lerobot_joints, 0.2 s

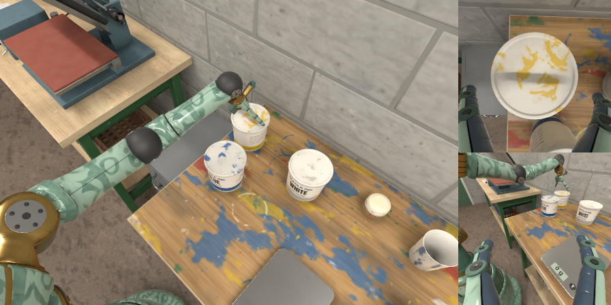R joints 46 36 -21 97 121 -87 31, 382 -81 1125, -19 95 -25, 97 22 7, 83, tips 0 -50 96, 0 49 97. L joints 62 53 -13 45 32 -84 103, 452 564 1026, 29 28 -91, 68 -73 -1, 83, tips 0 62 88, 0 -62 90. Torso joints 430. Camera 401 -22 1684, -1 56 -83, 100 -2 -2
{"right_j1.pos": 45.9, "right_j2.pos": 36.4, "right_j3.pos": -21.3, "right_j4.pos": 96.6, "right_j5.pos": 121.4, "right_j6.pos": -86.6, "right_j7.pos": 30.9, "right_grip.pos": 100, "right_thumb_x.pos": 0.0, "right_thumb_y.pos": -49.5, "right_thumb_z.pos": 96.5, "right_index_x.pos": 0.0, "right_index_y.pos": 49.0, "right_index_z.pos": 96.9, "left_j1.pos": 61.8, "left_j2.pos": 52.6, "left_j3.pos": -12.8, "left_j4.pos": 45.1, "left_j5.pos": 32.4, "left_j6.pos": -83.9, "left_j7.pos": 103.2, "left_grip.pos": 100, "left_thumb_x.pos": 0.0, "left_thumb_y.pos": 62.4, "left_thumb_z.pos": 88.2, "left_index_x.pos": 0.0, "left_index_y.pos": -62.1, "left_index_z.pos": 89.9, "t1.pos": 430.0}

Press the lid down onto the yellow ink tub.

{"right_j1.pos": 45.9, "right_j2.pos": 36.4, "right_j3.pos": -21.3, "right_j4.pos": 96.7, "right_j5.pos": 121.4, "right_j6.pos": -86.6, "right_j7.pos": 30.9, "right_grip.pos": 100, "right_thumb_x.pos": 0.0, "right_thumb_y.pos": -49.5, "right_thumb_z.pos": 96.5, "right_index_x.pos": 0.0, "right_index_y.pos": 49.0, "right_index_z.pos": 96.9, "left_j1.pos": 55.3, "left_j2.pos": 56.7, "left_j3.pos": -8.8, "left_j4.pos": 61.0, "left_j5.pos": 36.0, "left_j6.pos": -95.0, "left_j7.pos": 109.2, "left_grip.pos": 100, "left_thumb_x.pos": 0.0, "left_thumb_y.pos": 73.6, "left_thumb_z.pos": 78.6, "left_index_x.pos": 0.0, "left_index_y.pos": -73.9, "left_index_z.pos": 79.0, "t1.pos": 430.0}
